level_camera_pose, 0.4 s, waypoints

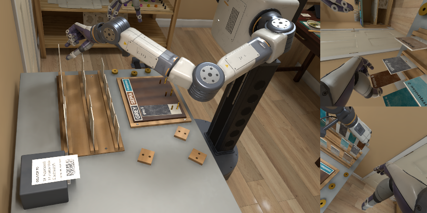R -47 539 1086, 0 100 0, -95 0 -30, 96, tips 15 -12 123, 21 106 124, 4 106 125, -13 107 122, -28 104 102. L -225 588 881, -73 65 -22, 29 -1 -96, 42, tips 15 -7 124, 15 -86 125, 6 -44 74, -10 -40 66, -22 -38 59. Camera 731, 11 67 74, 99 -17 0
R488635521500600500405500470096t500500500i500500500m500500500r500500500l500500500 L444647470427565478529499404042t500500500i500500500m500500500r500500500l500500500

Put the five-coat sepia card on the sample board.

L437653468426564478529500404043
